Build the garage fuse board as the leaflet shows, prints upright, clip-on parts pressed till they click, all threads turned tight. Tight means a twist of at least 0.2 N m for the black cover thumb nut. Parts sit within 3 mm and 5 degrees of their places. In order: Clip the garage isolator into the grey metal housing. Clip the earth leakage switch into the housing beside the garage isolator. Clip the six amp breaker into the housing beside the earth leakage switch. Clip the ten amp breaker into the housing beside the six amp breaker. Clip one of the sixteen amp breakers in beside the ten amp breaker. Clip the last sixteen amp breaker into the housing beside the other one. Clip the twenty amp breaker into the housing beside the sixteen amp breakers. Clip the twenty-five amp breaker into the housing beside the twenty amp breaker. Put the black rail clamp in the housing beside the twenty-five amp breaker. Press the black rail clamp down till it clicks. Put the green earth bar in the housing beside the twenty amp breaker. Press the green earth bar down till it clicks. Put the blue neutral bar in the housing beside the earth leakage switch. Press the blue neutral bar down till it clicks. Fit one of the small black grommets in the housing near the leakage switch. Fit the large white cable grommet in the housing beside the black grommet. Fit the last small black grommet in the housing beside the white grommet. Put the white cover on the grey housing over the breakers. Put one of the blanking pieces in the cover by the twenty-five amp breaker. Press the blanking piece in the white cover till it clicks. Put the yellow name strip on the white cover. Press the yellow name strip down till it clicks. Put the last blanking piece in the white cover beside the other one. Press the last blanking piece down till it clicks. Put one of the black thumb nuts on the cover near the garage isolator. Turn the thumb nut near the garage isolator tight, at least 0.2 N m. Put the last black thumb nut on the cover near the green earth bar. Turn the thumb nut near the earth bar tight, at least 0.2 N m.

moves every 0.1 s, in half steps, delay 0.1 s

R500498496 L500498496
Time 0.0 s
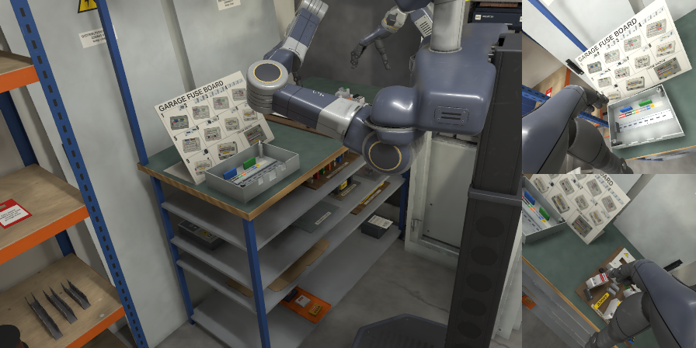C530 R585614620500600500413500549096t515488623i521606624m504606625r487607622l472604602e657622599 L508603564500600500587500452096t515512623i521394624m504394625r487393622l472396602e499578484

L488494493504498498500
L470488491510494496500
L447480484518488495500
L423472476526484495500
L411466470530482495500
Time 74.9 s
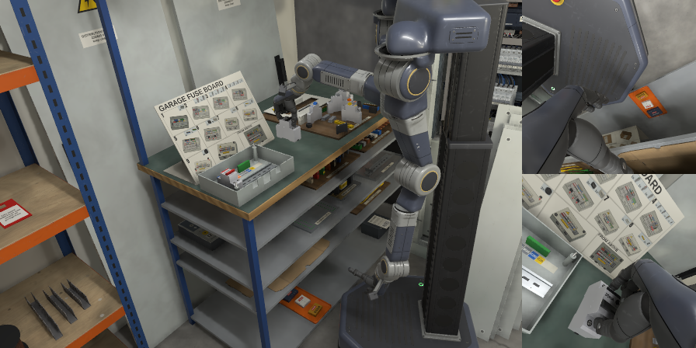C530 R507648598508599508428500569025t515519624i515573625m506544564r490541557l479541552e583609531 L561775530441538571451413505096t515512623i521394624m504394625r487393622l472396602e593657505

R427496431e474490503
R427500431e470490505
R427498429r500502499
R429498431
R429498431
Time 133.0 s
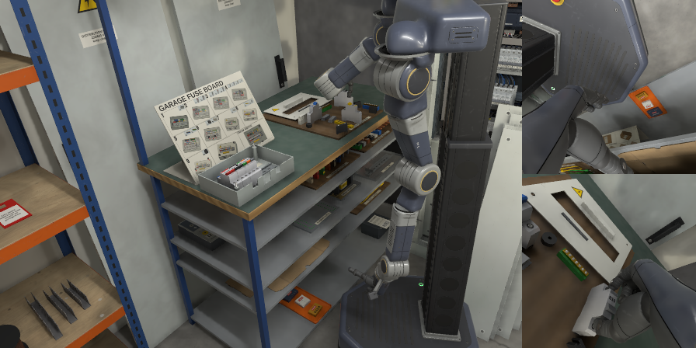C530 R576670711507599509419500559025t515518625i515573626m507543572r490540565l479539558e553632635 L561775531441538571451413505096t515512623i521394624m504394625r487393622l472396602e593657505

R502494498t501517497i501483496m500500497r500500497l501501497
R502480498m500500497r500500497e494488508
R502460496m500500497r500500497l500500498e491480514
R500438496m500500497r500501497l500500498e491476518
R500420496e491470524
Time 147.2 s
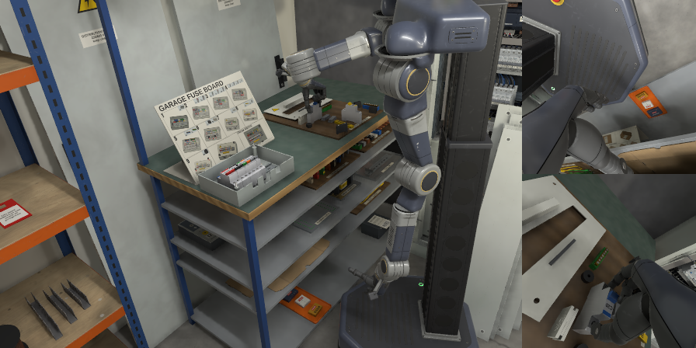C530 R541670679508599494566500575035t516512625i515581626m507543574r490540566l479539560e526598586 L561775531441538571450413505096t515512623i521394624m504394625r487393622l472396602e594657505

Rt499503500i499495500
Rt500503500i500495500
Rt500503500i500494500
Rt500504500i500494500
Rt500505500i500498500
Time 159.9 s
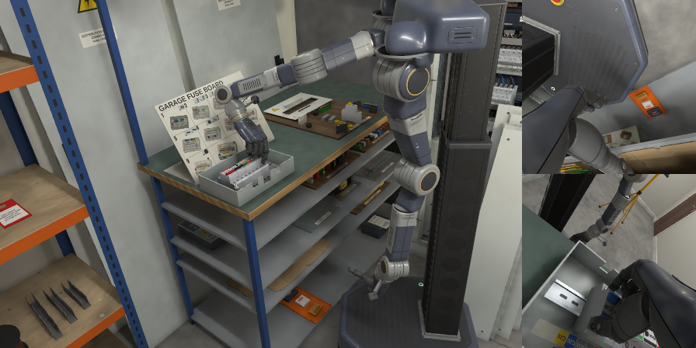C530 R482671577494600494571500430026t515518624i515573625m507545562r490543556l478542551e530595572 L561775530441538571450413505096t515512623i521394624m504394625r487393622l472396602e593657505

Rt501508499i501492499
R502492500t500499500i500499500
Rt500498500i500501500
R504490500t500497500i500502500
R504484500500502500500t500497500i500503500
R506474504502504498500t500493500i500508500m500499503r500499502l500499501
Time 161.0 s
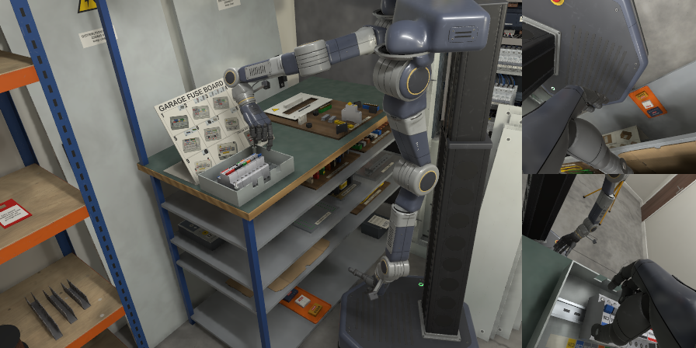C530 R490659584494600495553499415039t515509625i515583625m506544571r490541561l479539556e532587565 L561775530441537571451413505096t515512623i521394624m504394625r487393622l472396602e592656505

R540498540502536498500m500500503r500500502l500500504
R540500540502536498500r500500502l500500502
R542500538500536500500r500500502e502488496
R542500536500536500500r500500502e498486500
R540498538500536498500r500500502
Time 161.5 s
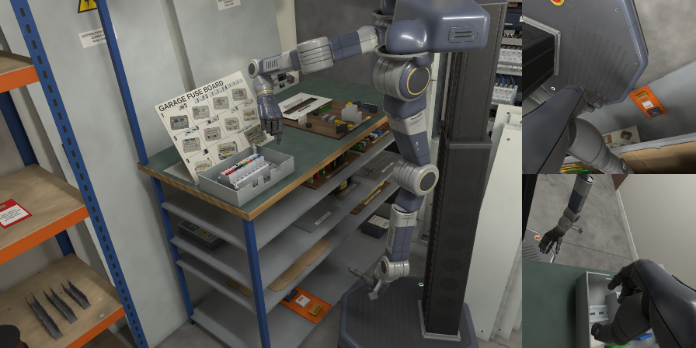C530 R501659595493600498520499402038t515510625i515583625m506544574r490541564l478539559e534584562 L561775530441538571451413505096t515512623i521394624m504394625r487393622l472396602e592656505

R540500540500536498500
R542500538500536498500
R542500538502536498500
R540498538502536498500e493490514
R540498538500536500500
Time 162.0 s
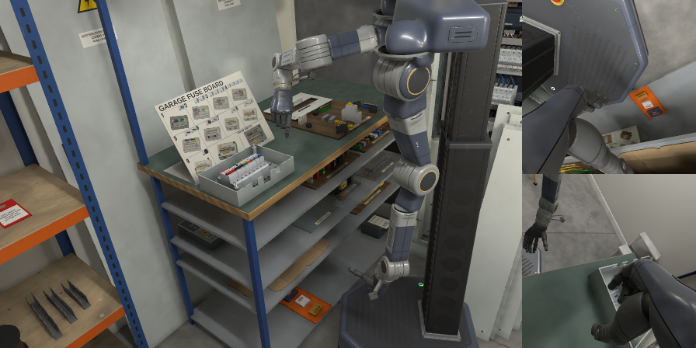C530 R512659605495600501485500401038t515510625i515583625m506544574r490541565l479539559e532582565 L561776530441538571450413505096t515512623i521394624m504394625r487393622l472396602e592656505

R540498538500536500500
R542500538500536498500
R542500538500536498500
R540500538500536498500e487496529
R540500538500536500500e486494533
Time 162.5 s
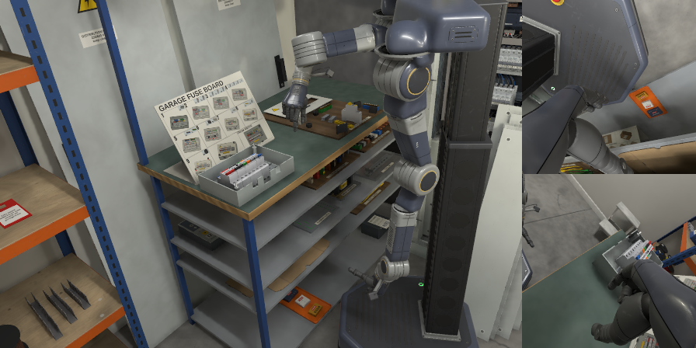C530 R523659616496600502451500413038t515510625i515583625m506544574r490541565l479539559e529582571 L561775531441538572450413505096t515512623i521394624m504394625r487393622l472396602e592656505

R540500538500536500500
R540500538500536498500
R542498538500536498500
R542498538500536500500
R540500538498536500500e488498549
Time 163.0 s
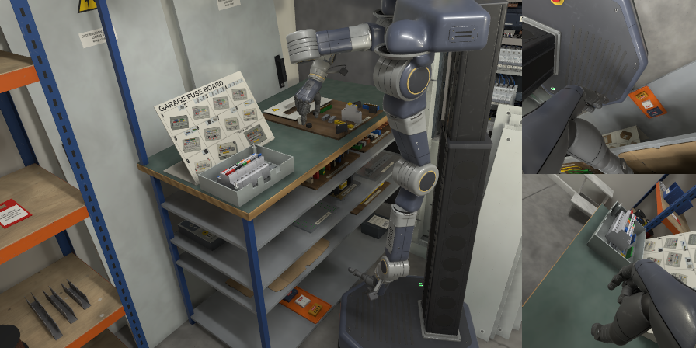C530 R533659626497600503427500432038t515510625i515583625m506544574r490541565l479539559e526582580 L561775530441538571451413505096t515512623i521394624m504394625r487393622l472396602e592656505

R540500538498536498500e490496552
R540498538500536500500
R540498538500536500500
R540500536500536498500
R540500536500536498500
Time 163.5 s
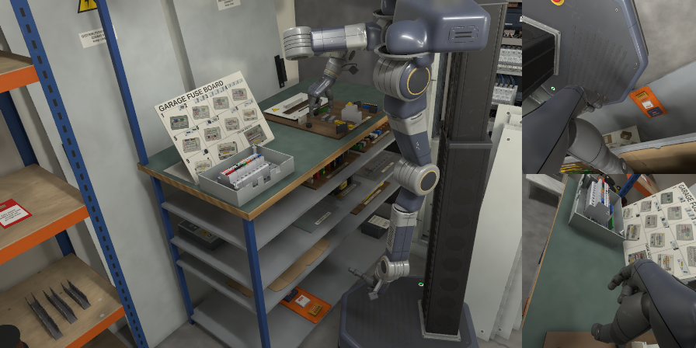C530 R544659637499600502408500462038t515510625i515583625m506544574r490541565l479539559e524583594 L561775531441538571450413505096t515512623i521394624m504394625r487393622l472396602e593656505

R542500538500536500500e499500558
R542498538500536500500e503498562
R540498538500536500500e505500556
R540500538498536500500e507502554
R540500536498536500500e510502553
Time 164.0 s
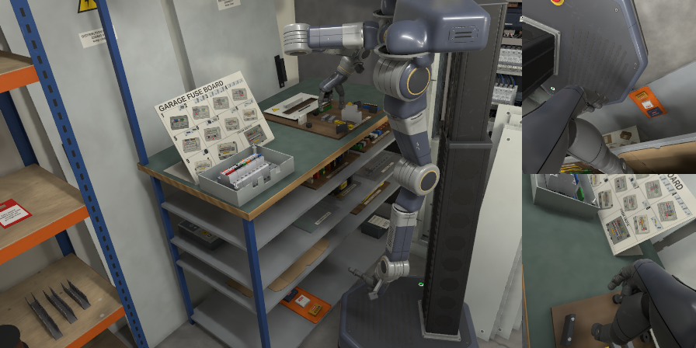C530 R555659647500600502400500496038t515510625i515583625m506544574r490541565l479539559e524584610 L561775531441538571451413505096t515512623i521394624m504394625r487393622l472396602e593656505

R540500536500536500500e510500551
R542498536500536500500e512500549
R540498538500536500500e514498547
R540500538500536500500e514496545
R540498538500536500500e516496541
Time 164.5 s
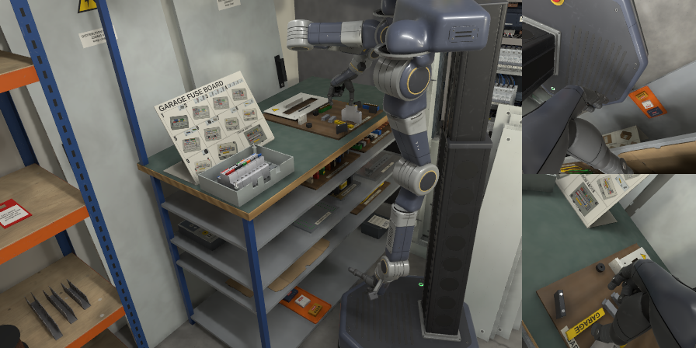C530 R566659658500600501405500531038t515510625i515583625m506544574r490541565l479539559e528584625 L561775531441538571451413505096t515512623i521394624m504394625r487393622l472396602e592656505

R542498536500536500500e516496539
R540498536500536500500e516494535
R536500534500532500500e515494531
R531498527500528500500e513494525
R519498515500516500500
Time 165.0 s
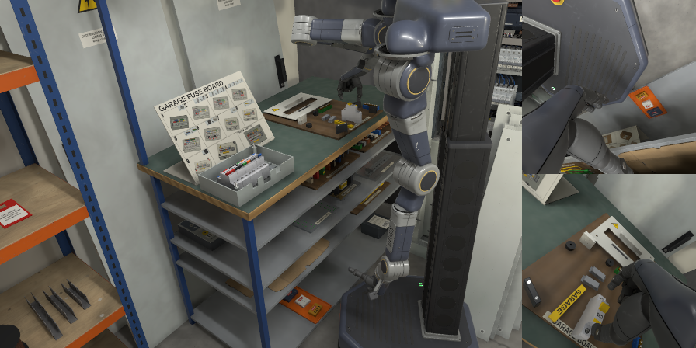C530 R578659669500600500422500562038t515510625i515583625m506544574r490541565l479539559e534582637 L561775531441538571451413505096t515512623i521394624m504394625r487393622l472396602e592656505

hold
hold
hold
hold
hold
R502512498
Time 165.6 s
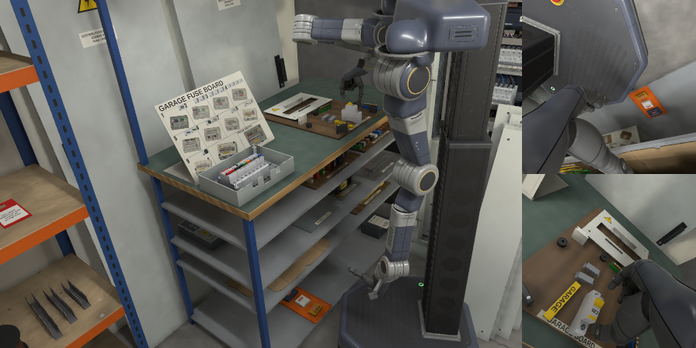C530 R578659669500600500423500564038t515510625i515583625m506544574r490541565l479539559e534582638 L561775531441538571451413505096t515512623i521394624m504394625r487393622l472396602e592656505

R502526498500502500500
R502534498
R502536498e504520506
R502534496e502514506
R502526496
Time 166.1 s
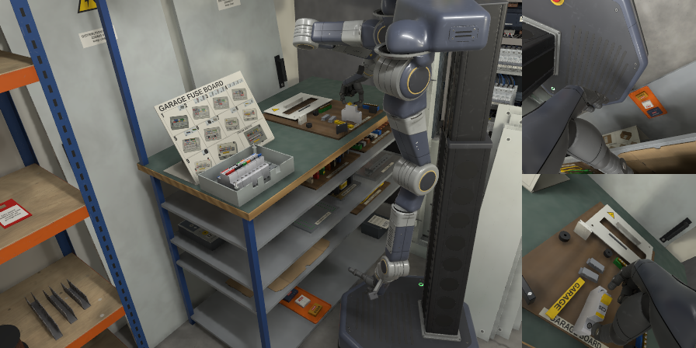C530 R578667669500600500424500564038t515510625i515583625m506544574r490541565l479539559e535587639 L561776531441538571450413505096t515512623i521394624m504394625r487393622l472396602e592656505

R502514498
hold
hold
hold
Rt500504500i500495500
hold
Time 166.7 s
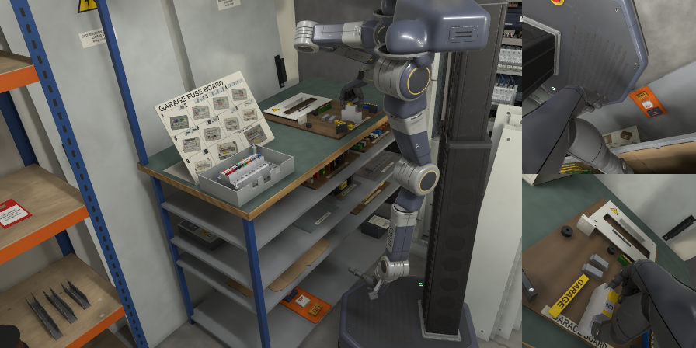C530 R578670669500600500423500564038t515510625i515583625m506544574r490541565l479539559e535589639 L561775531441538571450413505096t515512623i521394624m504394625r487393622l472396602e592656505

Rt500504500i500495500
Rt500504500i500495500
Ri500494500
Rt500504500i500494500
Rt500504500i500497500
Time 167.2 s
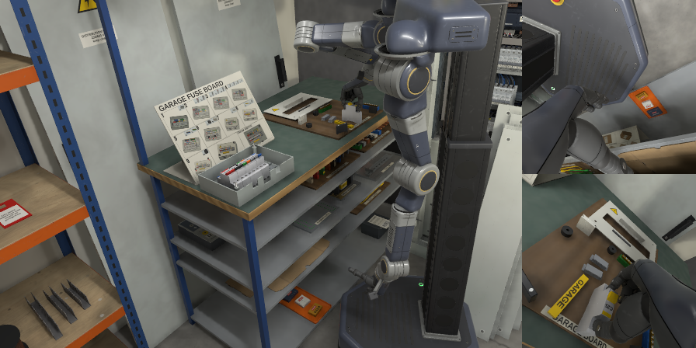C530 R578670669500600500423500564028t515516625i515575626m506544574r490541565l479539559e535589639 L561775531441538571451413505096t515512623i521394624m504394625r487393622l472396602e592656505

Ri501496499
Rt501510498i502490498m500500498r500500498l500501498
Rt501515497i502484496m500500497r500500497l501500497
R502496498t501516497i501484497m500500497l501501497
R502494498t501516497i501483496m500500497r500500497l501501497
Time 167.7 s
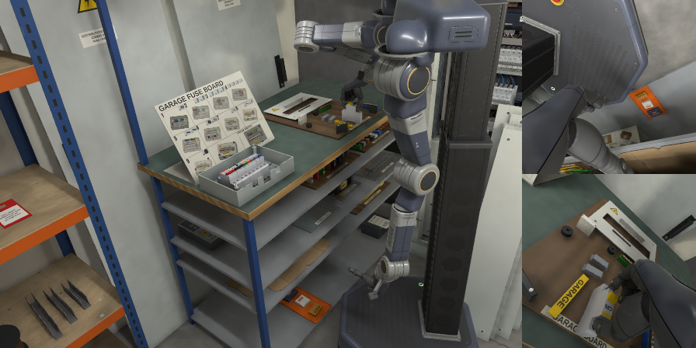C530 R578670669500600500423500564025t515518624i515573625m506544572r490541563l479539557e535589639 L561775531441538571451413505096t515512623i521394624m504394625r487393622l472396602e592656505

R502480498m500500497r500500497
R502460498m500500497l500500498
R498438496500498500500m500500497r500500497l500500498e491462488
R494418492500494500500e489450479
R487420483500486500500m500500497r500501497l500501498e487454473
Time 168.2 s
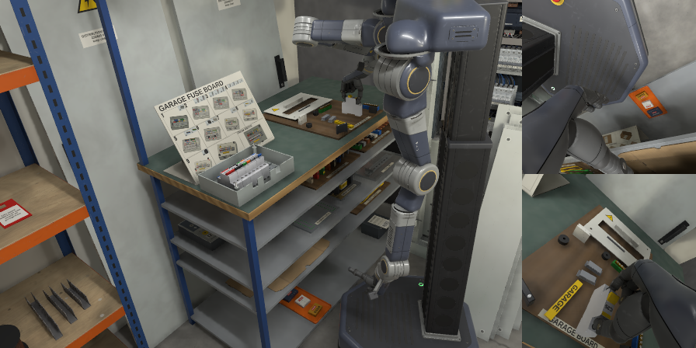C530 R578660669500600500423500563025t515518624i514572625m507544567r490541559l479540554e534584638 L561775531441538571451413505096t515512623i521394624m504394625r487393622l472396602e592656505

R475442471500474500500e486470467
R468466464500466500500m500500497l500501498e486484465
R464482462500464500500m500501498r499501499
R464492462500464500500
R466498462500464500500e490494465
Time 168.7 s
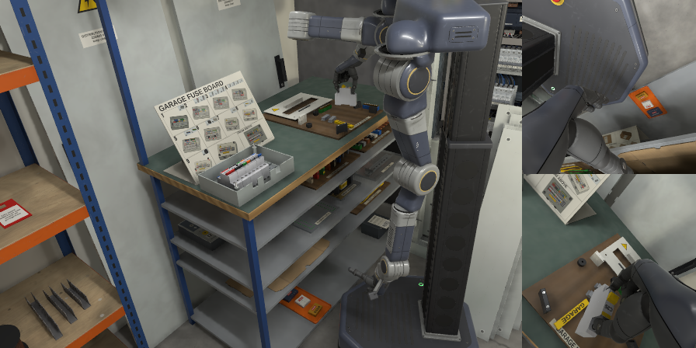C530 R569648661501600500408500540025t515518624i514572625m507545563r490542556l478541551e530577628 L561776531441538571450413505096t515512623i521394624m504394625r487393622l472396602e592656505

R466500460500464502500e491474470
R464498462500464502500e492470466
R464498462500464500500e492484458
R464498462498464500500
R464498462498464500500
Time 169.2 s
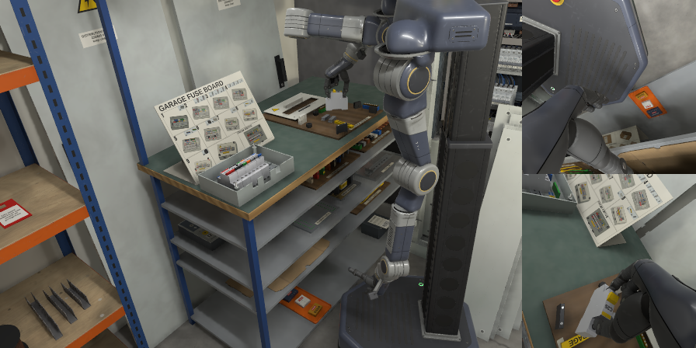C530 R559648651501600500400500506026t515518624i514572625m507545563r490542556l478541551e527573618 L561775531441538571451413505096t515512623i521394624m504394625r487393622l472396602e592656505

R464498462500464500500
R464498462500466502500
R464498462500466502500e496494448
R466500462500464500500e500492450
R466498462500464500500
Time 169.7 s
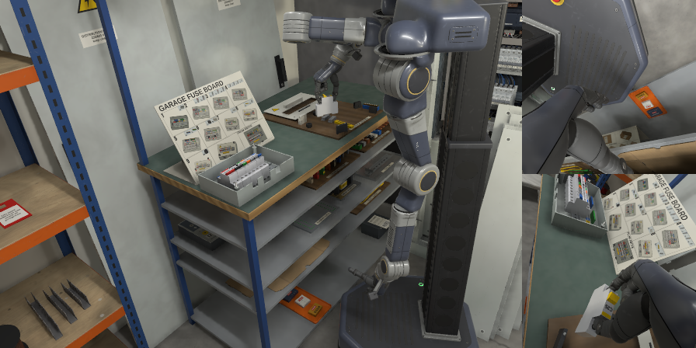C530 R547648640500600500405500468026t515518624i514572625m507545563r490542556l478541551e525572600 L561776531441538571450413505096t515512623i521394624m504394625r487393622l472396602e593657505

R464498462500464500500t500516497r500501499
R464498462500464502500
R466498462498464502500
R466498464498464500500e506494456
R464498464500464500500e510492458
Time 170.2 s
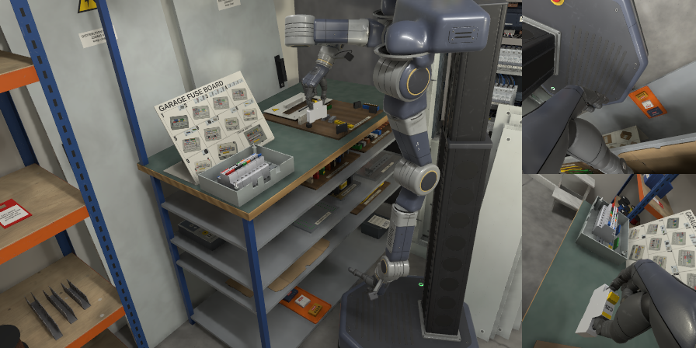C530 R537648629500600500422500437026t514518624i514572625m507545563r490543556l478541551e526572586 L561775531441538572450413505096t515512623i521394624m504394625r487393622l472396602e592656505

R464498462500466502500e512486463
R466498462500466500500e513474469
R464498462500464500500e513474471
R464498462500464502500e511488470
R464498464500464502500e509500470
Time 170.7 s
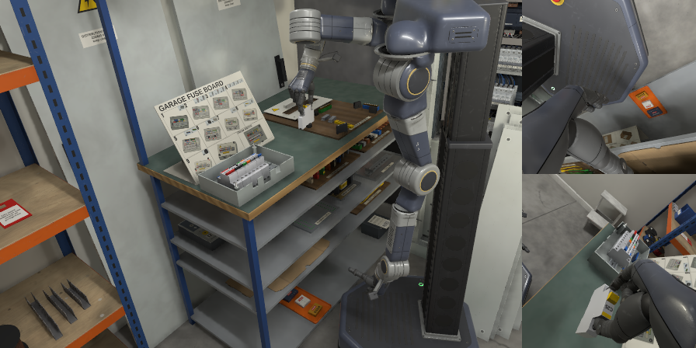C530 R526648619500600500448500415026t514518624i514572625m507545563r490543556l478541551e529567577 L561775531441538572450413505096t515512623i521394624m504394625r487393622l472396602e592656505

R466498464500464500500e509502472
R466500464500464500500e509502474
R466500462500466500500e509506478
R464498462500466500500e509504478
R464496464500464500500e507504484
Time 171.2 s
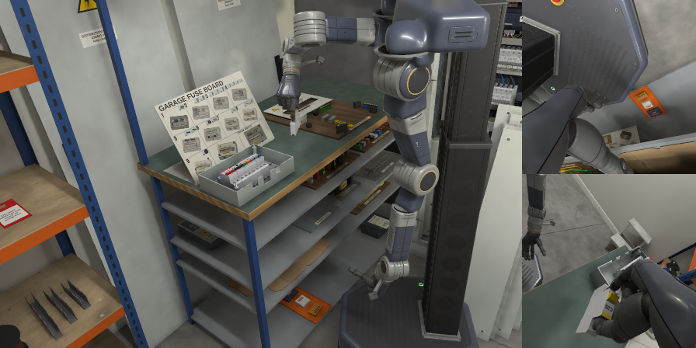C530 R515648609501600500480500402026t514518624i514572625m507545563r490543556l478541551e532568569 L561776531441538571450413505096t515512623i521394624m504394625r487393622l472396602e592656505

R466498464500464502500e505508488
R466498464500464502500e505508488
R464498462500464500500e502508492
R466498462500466500500e502502494
R466498464500466500500e500492504
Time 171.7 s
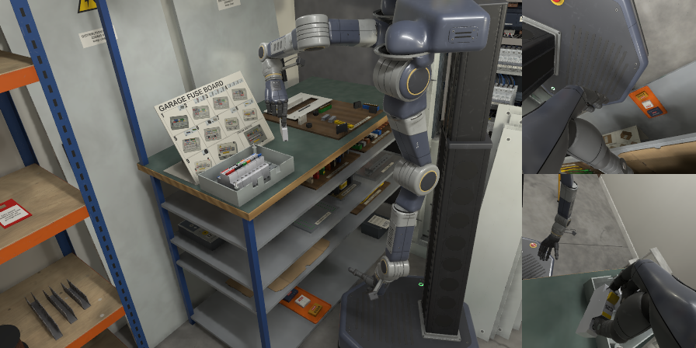C530 R506648600500600500512500401026t514518624i514572625m507545563r490543556l478541551e533570566 L561775531441538572450413505096t515512623i521394624m504394625r487393622l472396602e593656505

R464498464500464502500e496494510
R464498464500464502500e498502504
R466498464500464500500
R466498464498464500500
R466498464498466500500
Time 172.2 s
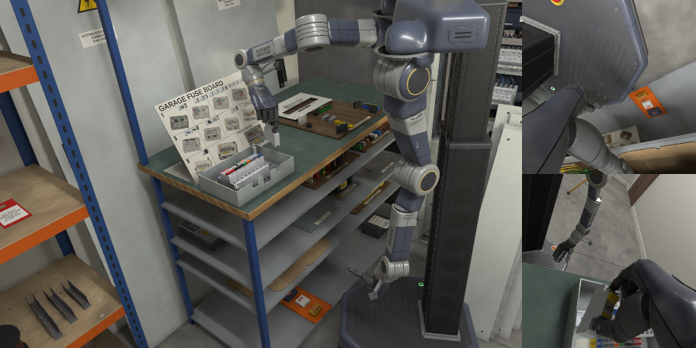C530 R495648590500600501545500411026t514518624i514572625m507545563r490543556l478541551e533570567 L561776530441538571450413505096t515512623i521394624m504394625r487393622l472396602e593656505

R464498464500466502500
R468500466500466502500
R471498469500468500500
R481498479500478500500
R492498492
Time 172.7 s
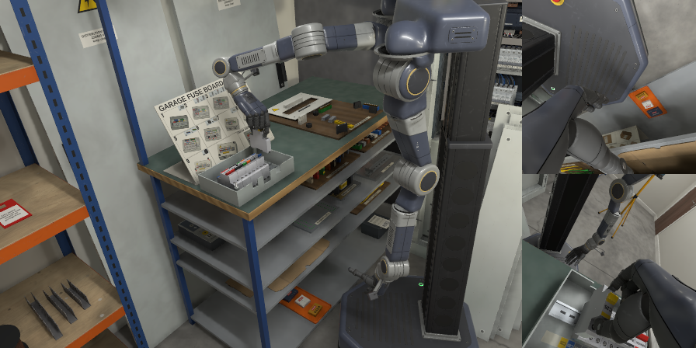C530 R486648581500600500571500429026t514518624i514572625m507545563r490543556l478541551e530576569 L561776530441538571450413505096t515512623i521394624m504394625r487393622l472396602e593656505

hold
hold
hold
hold
R502498502
hold
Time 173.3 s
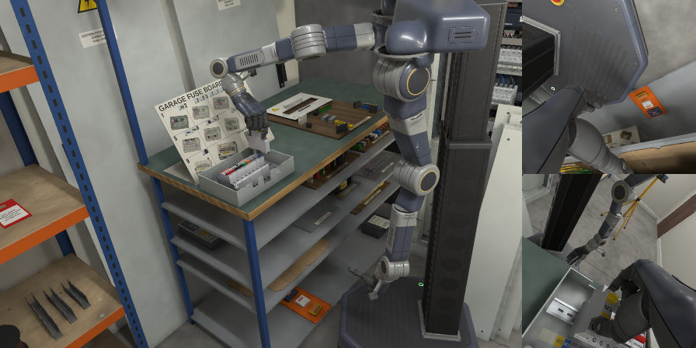C530 R485648580500600500572500430026t514518624i514572625m507545563r490543556l478541551e530577570 L561776530441538571450413505096t515512623i521394624m504394625r487393622l472396602e593656505

hold
hold
R508514504500498500500
R512534505502496498500e498514504
R508548502
R504556502
